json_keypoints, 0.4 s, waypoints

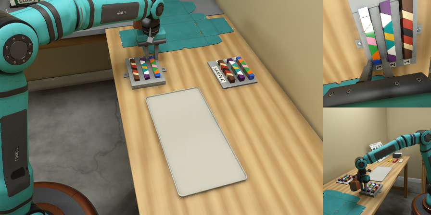R 761 228 32, 0 0 -100, -92 40 0, 26. Camera 215 -580 758, 41 55 -73, 80 -60 0
{"arm": {"points": [761.1, 228.4, 152.3, 782.1, 219.1, 32.3, 739.9, 237.4, 32.3]}}

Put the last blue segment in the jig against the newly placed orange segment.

{"arm": {"points": [747.7, 221.1, 204.4, 769.4, 211.7, 84.6, 727.2, 230.0, 84.3]}}
